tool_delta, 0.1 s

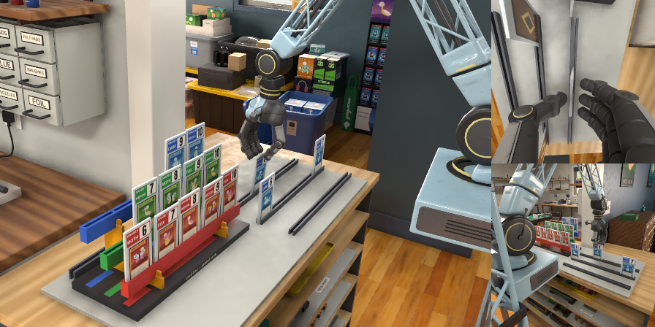R 80 588 1440, -6 100 3, -86 -7 51, 21, tips 0 -23 176, 30 21 178, 0 21 178, -30 21 178. Base. Camera 743, 2 40 92, 100 -5 0

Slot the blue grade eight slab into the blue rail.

R500497540500500500493t500504500i500497500m500497500r500496500 B500500500
